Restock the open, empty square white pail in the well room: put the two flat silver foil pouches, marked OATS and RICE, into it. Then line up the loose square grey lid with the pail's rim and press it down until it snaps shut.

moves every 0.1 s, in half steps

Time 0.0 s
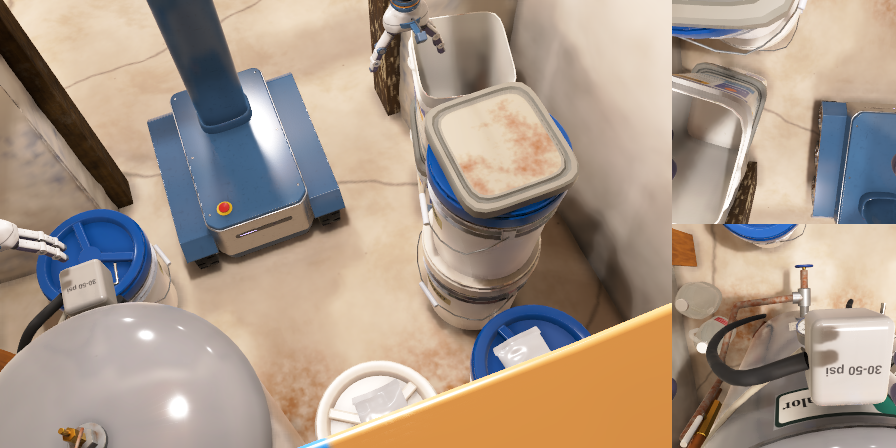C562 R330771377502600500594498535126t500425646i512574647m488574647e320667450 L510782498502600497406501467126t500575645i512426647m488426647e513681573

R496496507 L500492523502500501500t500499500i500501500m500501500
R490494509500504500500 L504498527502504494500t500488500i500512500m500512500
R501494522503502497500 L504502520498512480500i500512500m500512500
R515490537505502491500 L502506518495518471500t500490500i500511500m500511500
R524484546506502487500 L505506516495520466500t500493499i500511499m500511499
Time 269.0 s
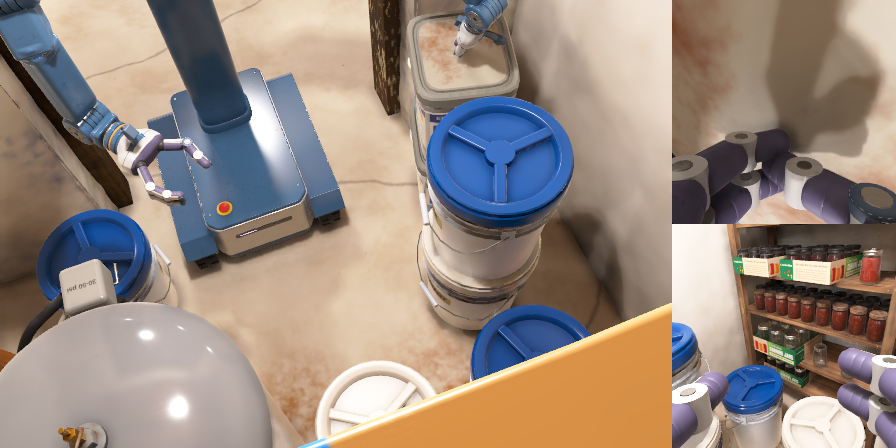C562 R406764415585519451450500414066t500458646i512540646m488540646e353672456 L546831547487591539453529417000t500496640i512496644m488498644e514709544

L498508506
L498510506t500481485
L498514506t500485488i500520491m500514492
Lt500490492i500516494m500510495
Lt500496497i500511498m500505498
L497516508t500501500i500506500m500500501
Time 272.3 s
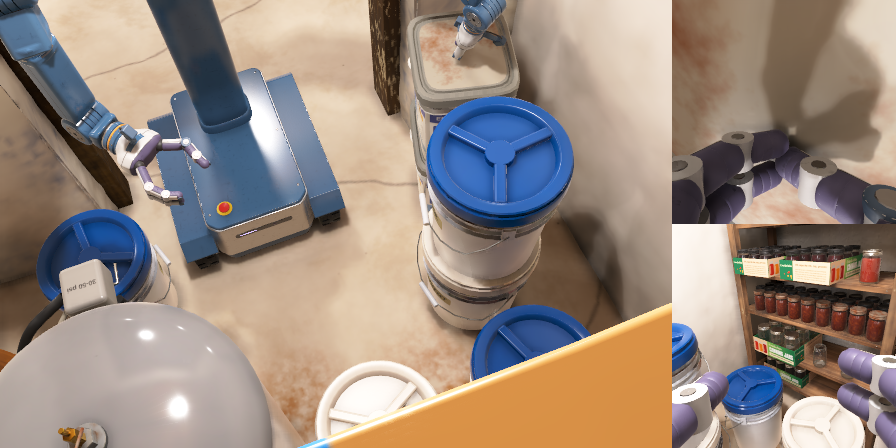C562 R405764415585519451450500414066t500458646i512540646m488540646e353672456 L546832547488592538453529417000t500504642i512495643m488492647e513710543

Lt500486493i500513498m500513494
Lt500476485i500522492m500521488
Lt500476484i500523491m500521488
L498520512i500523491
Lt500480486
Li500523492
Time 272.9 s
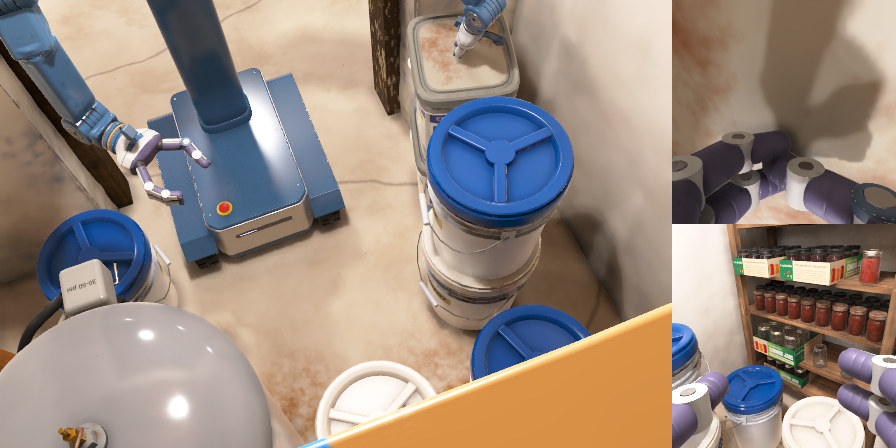C562 R405764415585519451450500414066t500458646i512540646m488540646e353671456 L546832547488592538453529417000t500496640i512495641m488498644e513710543

hold
Lt500482487i500522493m500517490
L498510512t500488492i500517496m500512494
L498502512t500493496i500513499m500507497
L498500512t500499499i500508501m500503499
L498498512t500504502i500502503m500498501
L498496512t500506502i500499503m500495502
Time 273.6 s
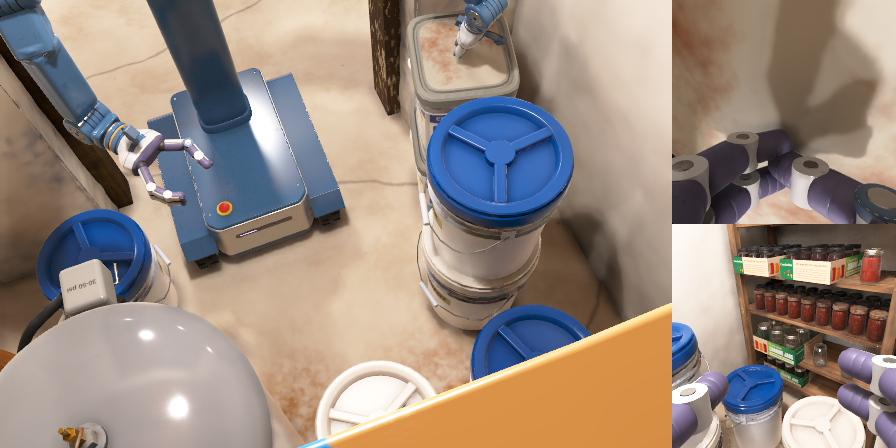C562 R406764415585519451450500414066t500458646i512540646m488540646e353671456 L546831547487591538452528417000t500500642i512497644m488497645e514708545

L497496514
hold
Lt500502500i500497502
hold
Lm500501499
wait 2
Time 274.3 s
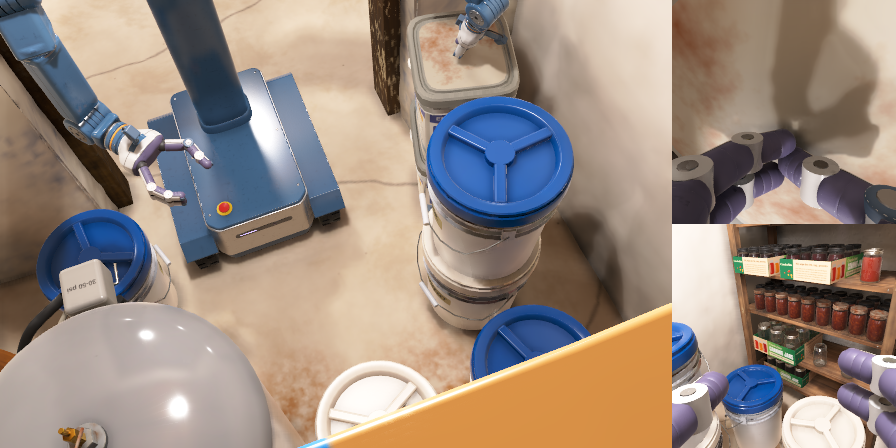C562 R407764415585519451450500414066t500458646i512540646m488540646e353671456 L546831547486591538452528417000t500505643i512499644m488493646e514708545

L496496511
L498496512
L497496514t500501500i500496502
Li500495503m500501500
L498494512
L498496512
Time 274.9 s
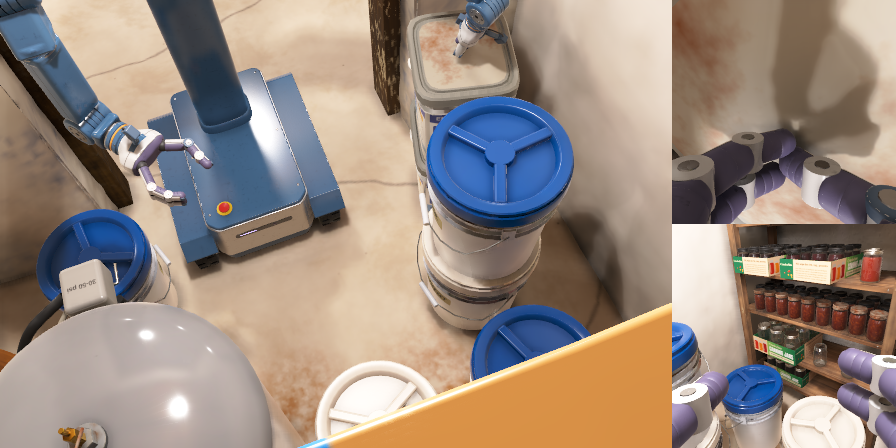C562 R407764415585520451450500414066t500458646i512540646m488540646e353671456 L546831548486591538452528417000t500506643i512498645m488494646e514708546

L498496512
hold
Lt500501500
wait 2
L504484501499500496500
L512476496498500493500
L524478485498498487500t500495498i500501499m500504498
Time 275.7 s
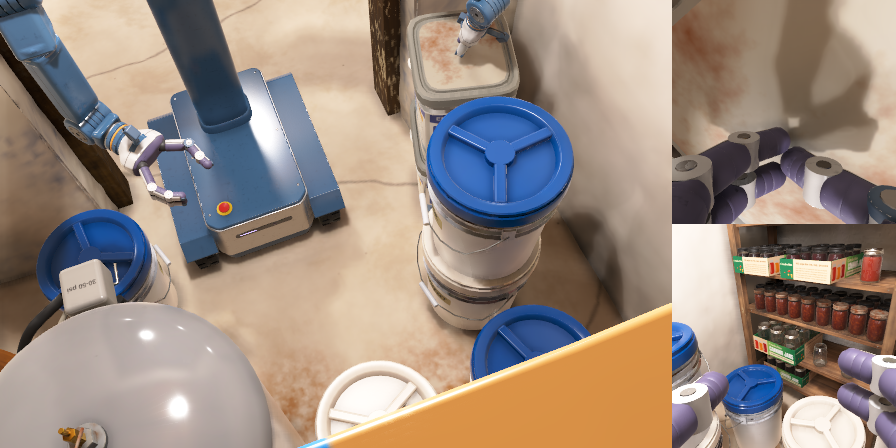C562 R407764415585520451450500414066t500458646i512540646m488540646e353671456 L548829547488592538453528416000t500507643i512495647m488494646e514707547

L534486474496498480500t500483491i500513493m500513494
L540490463495500477500t500505502i500498501m500501501
L543492460495500477500t500507504
L545494462496500475500
L542496464494500475500
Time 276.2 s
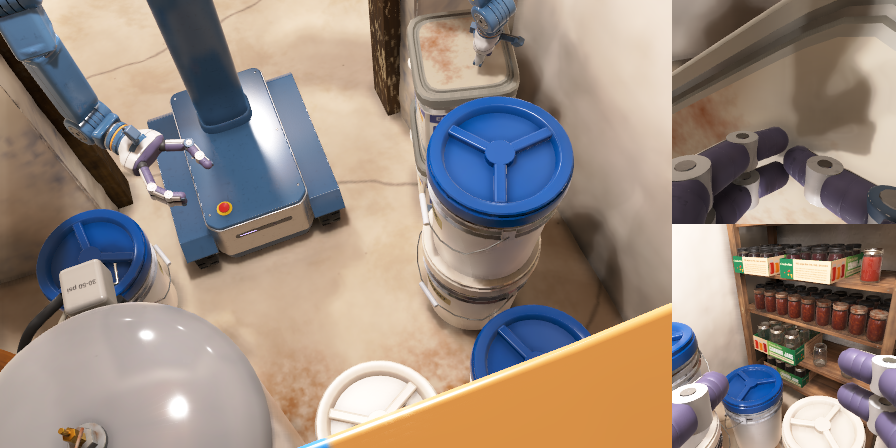C562 R407764415585520451450500414066t500458646i512540646m488540646e353671456 L560828537505594534459533415000t500509645i512494647m488496646e513707541

L536498468494500479500t500499500i500501500
L530500474496500482500t500500499i500502499m500501499
L518504485496500486500t500488493i500512494m500511495
L508508494t500477486i500520489m500520489
L501502503499500496500t500474483i500522487m500522487
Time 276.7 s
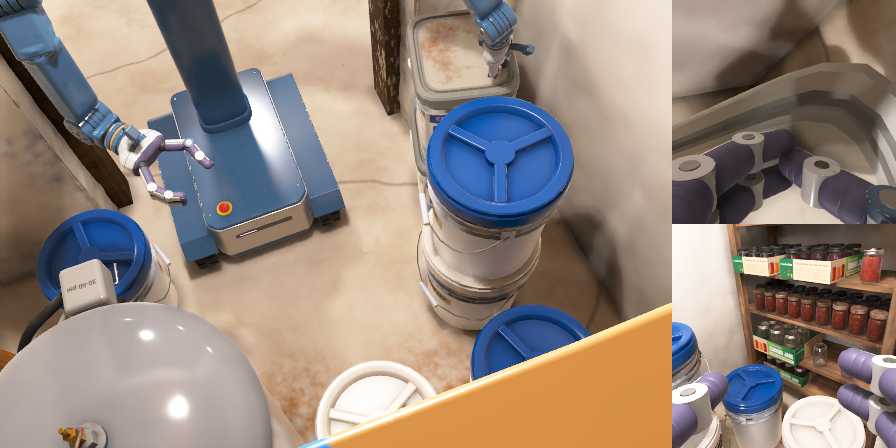C562 R407764415585520451450500414066t500458646i512540646m488540646e353671456 L567831529518594530464535414000t500505642i512500644m488500644e511711535

Lt500481488i500515491m500516490
L496492507t500489494i500509495m500510495
Lt500496498i500504498m500505498
Lt500502500i500499500m500499500
L495494509t500507502i500495502m500496501
L495496509m500496501
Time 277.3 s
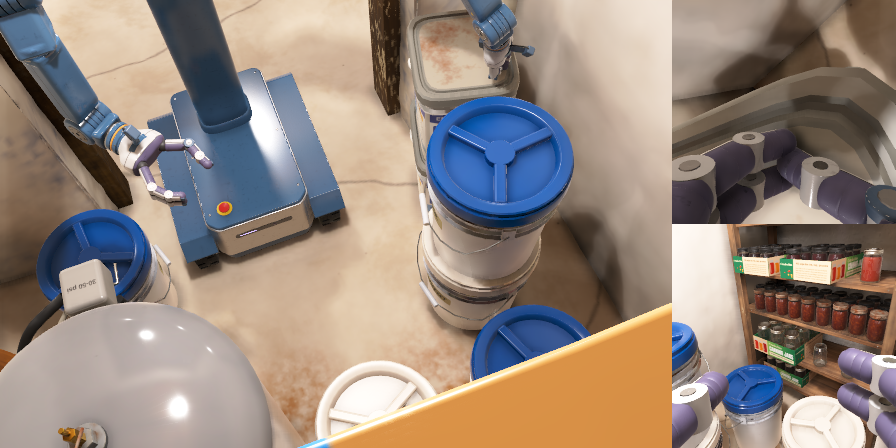C562 R407764415585520451450500414066t500458646i512540646m488540646e353671456 L568831529519593530464535414000t500505642i512498645m488499645e511711535

L496496507t500505502
L496496507t500499499i500502499m500501499
L497498508t500488493i500513493m500512494
L499496510t500478486i500521488m500521488
L501496511t500478486i500520488m500521488
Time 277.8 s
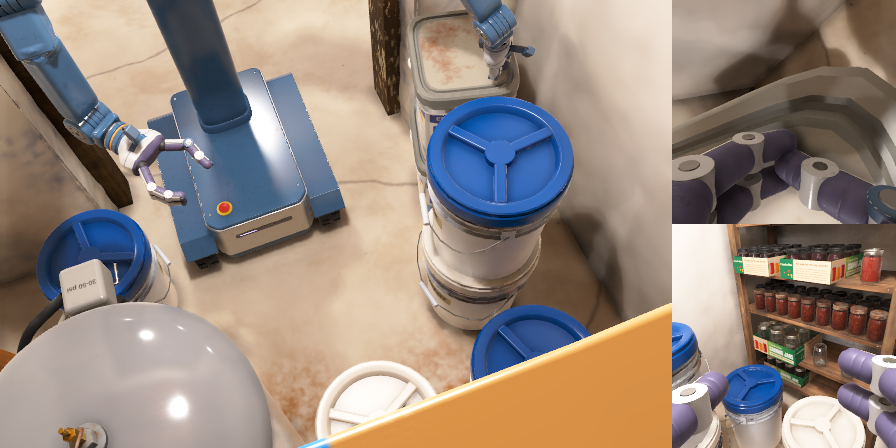C562 R407764415585519451450500414066t500458646i512540646m488540646e353671456 L568832529519593530464535414000t500502639i512500644m488499644e510712534

L501496511
L501496511t500482488
L501496511
L500496513t500481489
L500496513i500518490
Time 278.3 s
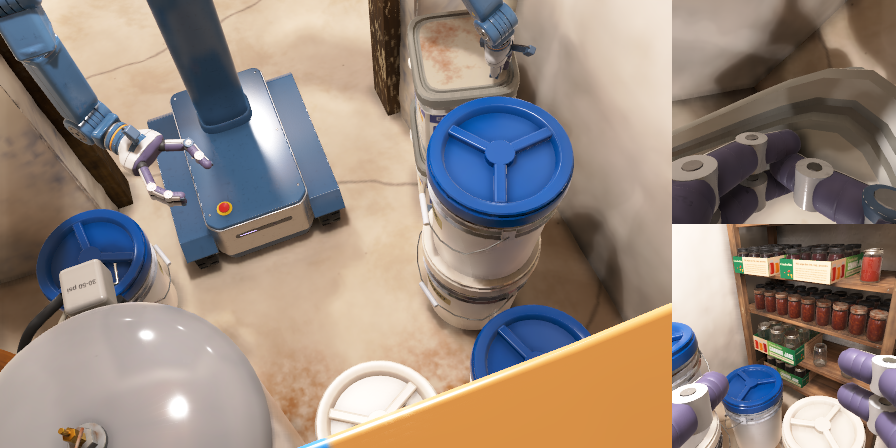C562 R407764415585519451450500414066t500458646i512540646m488540646e353671456 L568832530518593530464535414000t500501639i512501643m488502643e511712535

L502496513t500484490i500516491m500515492
Lt500489493i500511494m500510495
Lt500495497i500507497m500505498
L499496510t500500499i500502499m500501500
Lt500506502i500497501m500496502
Lt500508503i500495502m500494503
L495492509m500494503
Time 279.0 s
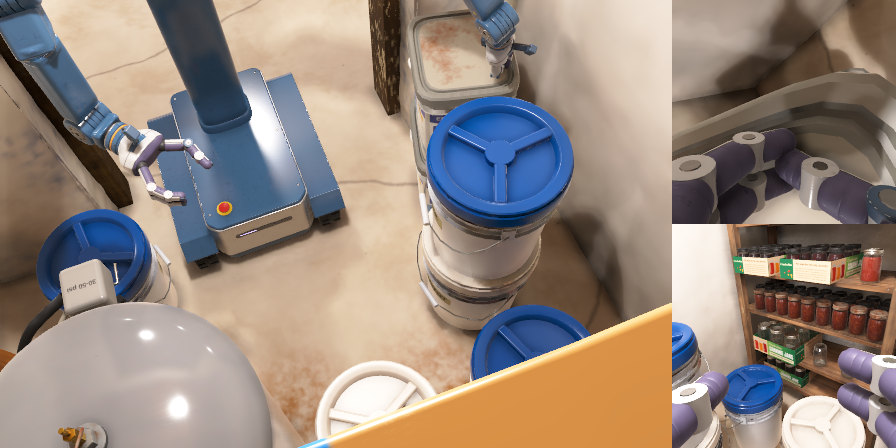C562 R407764415585519451450500414066t500458646i512540646m488540646e353671456 L569832531518594530464535414000t500504640i512498645m488501644e511713535

L494482513500500500500t500507503m500494503
L487472521501500504500
L474472533499500508500t500497499i500504498m500502499
L458478543498500512500t500483492i500514493m500513493
L448484552499500516500t500474484i500522487m500522487
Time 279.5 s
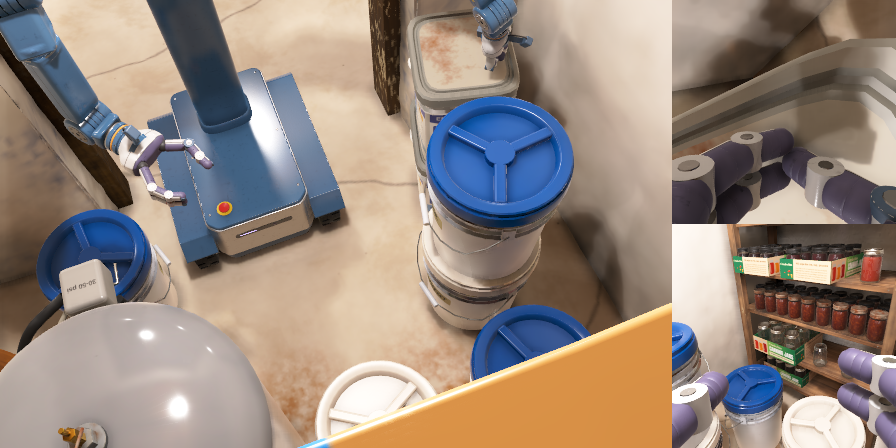C562 R407764415585520451450500414066t500458646i512540646m488540646e353671456 L564828535513595529461532413000t500506642i512499645m488499645e513706543

L445488555498500518500t500478486i500518489m500518489
L445490557498498518500t500487492i500512494m500512494
L445490555500498519500t500494496i500506497m500506497
L453494545501500517500t500500499i500501500m500501500
L462498536500500513500t500506502i500496502m500497502
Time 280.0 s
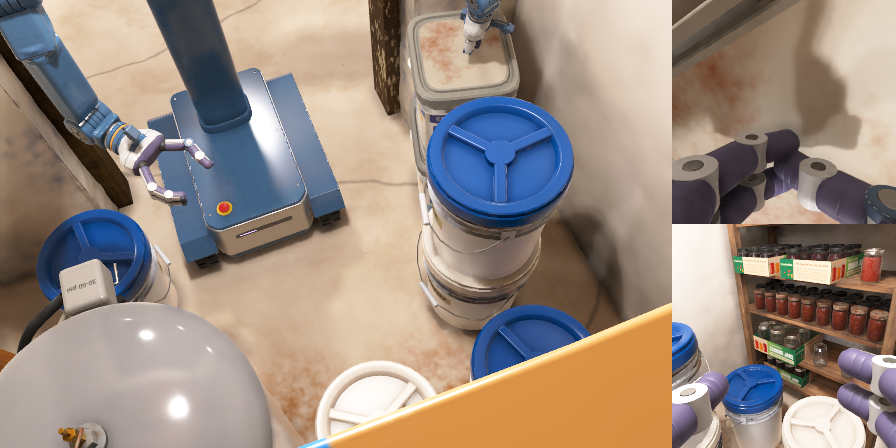C562 R407764415585519451450500414066t500458646i512540646m488540646e353671456 L552828546498596527457524413000t500503640i512500644m488500644e516704559

L475504523t500507503i500494502m500495502
L484508516499500504500t500506503m500495502
L490504511499500502500i500497501
Lt500496499i500503499m500503499
Lt500484492i500513494m500514493
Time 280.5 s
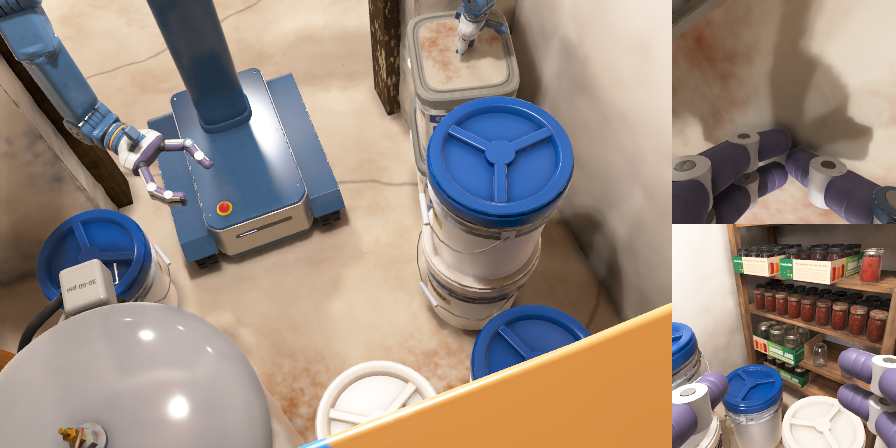C562 R407764415585519451450500414066t500458646i512540646m488540646e353671456 L549831549495596527456522413000t500509643i512496646m488496646e516705559

Lt500474484i500521488m500522487
L496494507t500477484i500522487m500520487
L496498505t500480487
L494502504t500482488i500518489
L494508504i500518490m500517490
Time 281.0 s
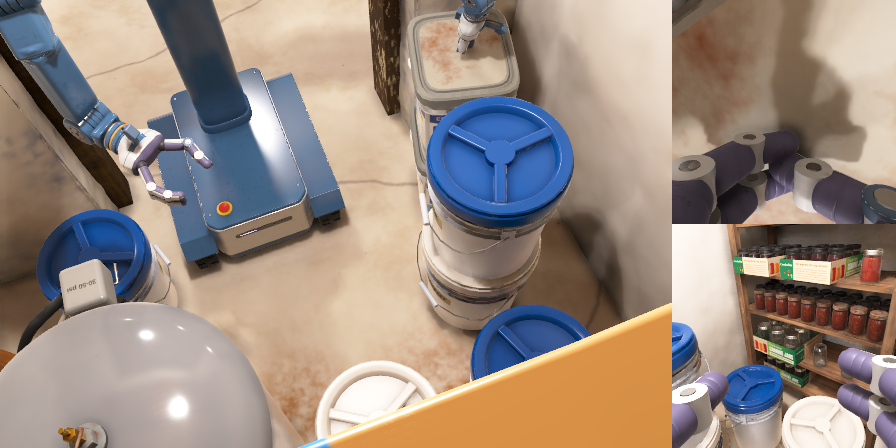C562 R406764415585519451450500414066t500458646i512540646m488540646e353671456 L549831549495596527456522413000t500500639i512500643m488502643e516705557

L494510504t500482489
L496512505t500485490i500517492m500515491
Lt500490494i500512496m500511494
L496512505t500496498i500508499m500507497
L496512505t500502501i500503502m500502500
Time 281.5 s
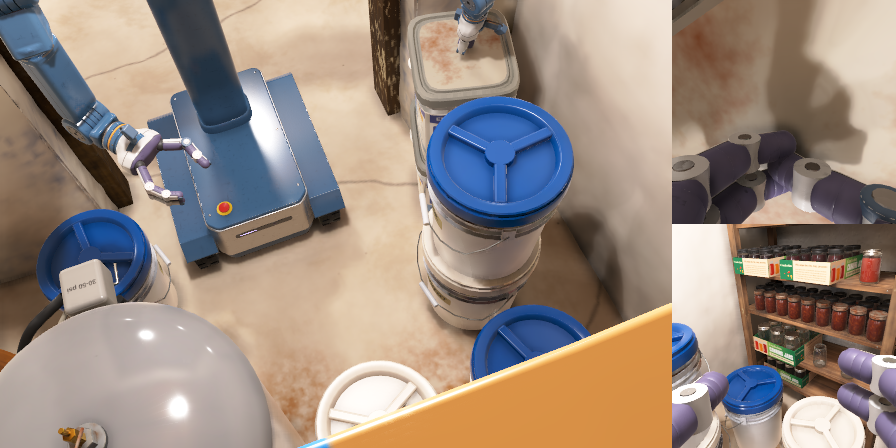C562 R406764415585519451450500414066t500458646i512540646m488540646e353672456 L549832549496596526457522412000t500499639i512499642m488501644e515706556

Lt500508503i500499504m500497502
Lt500510504i500498505m500496502
L499514510m500496502
Li500498504
L500512513t500501500i500503502m500501499
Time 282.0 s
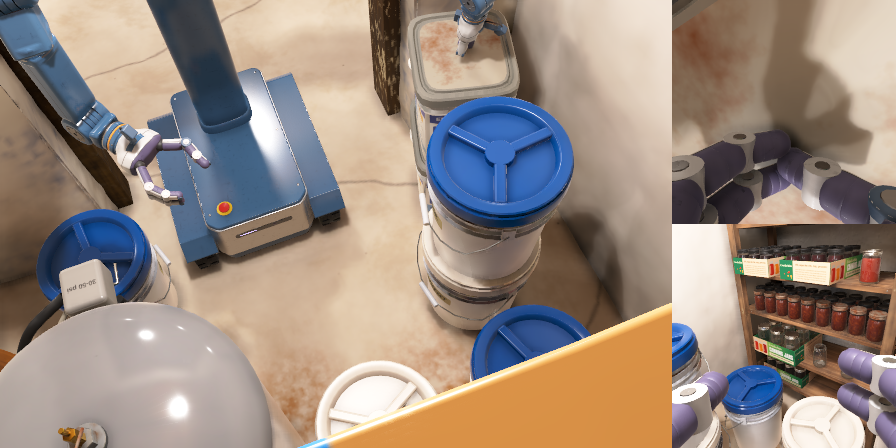C562 R405764415585519451450500414066t500458646i512540646m488540646e353672456 L548832548495597526458522412000t500505641i512495643m488498645e515706555

L499512515t500489494i500513497m500511494
Lt500479487i500521492m500520488
Lt500479487i500521492m500520488
Lm500519489
Lt500482489
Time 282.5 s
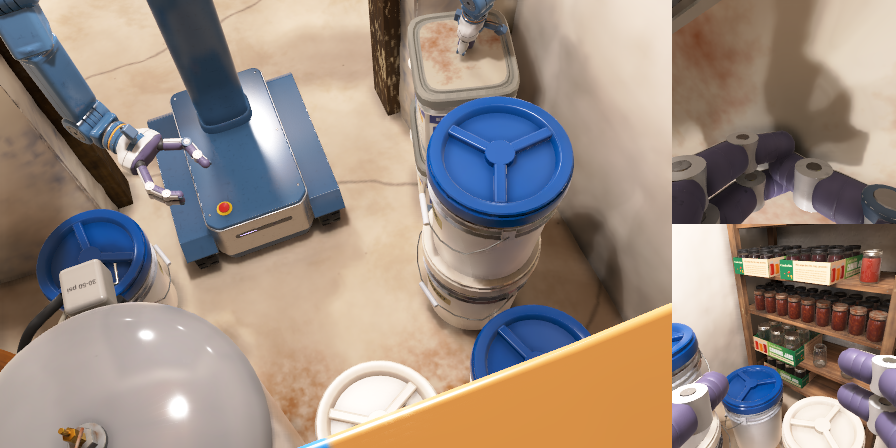C562 R406764415585519451450500414066t500458646i512540646m488540646e353672456 L549832548496596526458522412000t500500639i512498641m488501644e515706556

L501496504502500501500i500520493
L494484504503502503500
L484474503507506504500t500482488i500521491m500519489
L469458485515510499500t500484489i500517491m500516490
L460444463523514489500t500487491i500513493m500513492
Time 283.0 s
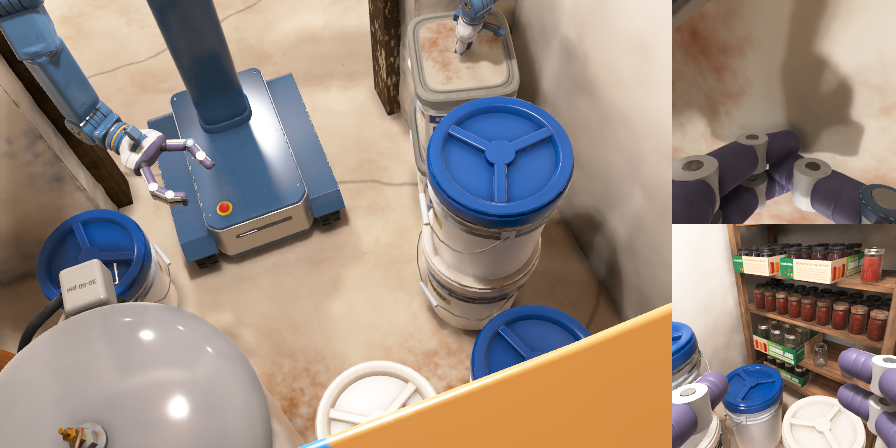C562 R407764415585520451450500414066t500458646i512540646m488540646e353671456 L547829546496595531454526415000t500500640i512501643m488501644e516703558

L454448448527516484500t500498497i500501498m500502497
L453462446527518482500t500518503i500481503m500481503
L450476443527518482500t500530505i500472504m500472504
L444484441526518479500t500532505
L440490439522518478500t500520502i500479501m500480501
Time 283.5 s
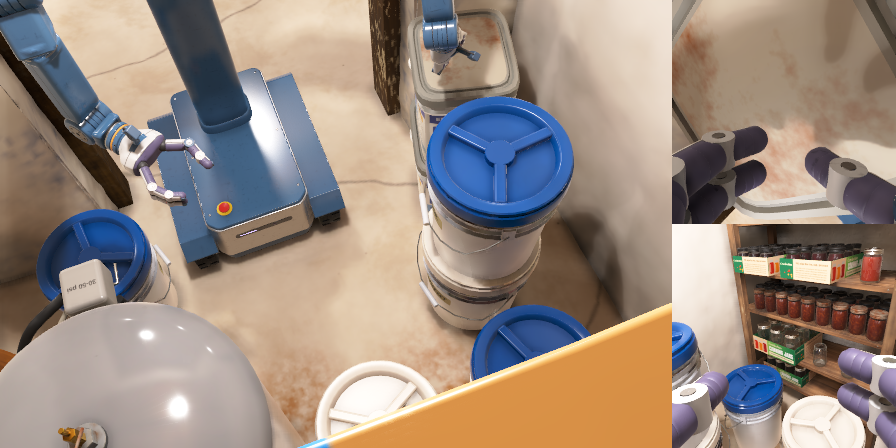C562 R407764415585520451450500414066t500458646i512540646m488540646e353671456 L535821530518584551448552432031t500526644i512478647m488478647e509696531

L439492437521520475500t500508501i500488500
L443496438519520475500i500494500
L446502441517522474500
L453506446515522474500t500499500
L459510454514522471500
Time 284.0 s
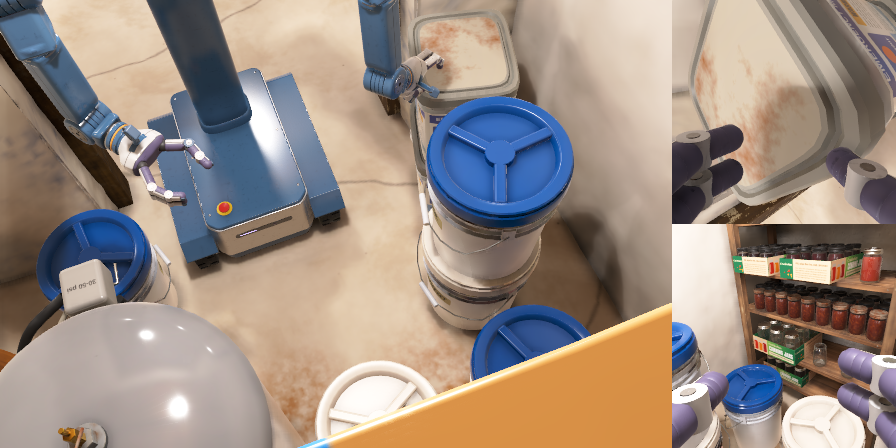C562 R407764415585520451450500414066t500458646i512540646m488540646e353671456 L522821514545567559452574452050t500534645i512467647m488467647e486702500

L469516468515522474500i500501499m500501499
L475522479515522474500
L485526489515522474500
L491532495517522474500
L497542501517522476500
